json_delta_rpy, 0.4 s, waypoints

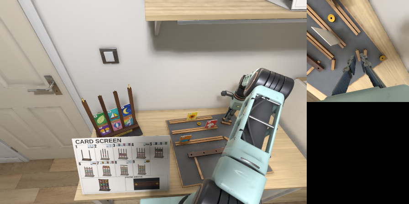R 560 -374 80, 0 0 -100, 93 -36 0, 18. Base. Camera 0 131 829, 69 -4 -72, -5 -100 0

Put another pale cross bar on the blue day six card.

{"arm": {"position": {"x": 0.7, "y": 1.9, "z": -44.7}, "rotation": {"roll": -0.1, "pitch": 0.0, "yaw": 0.0}}, "base": {"forward": 0.0, "left": -0.1, "turn_left": 0.0}}
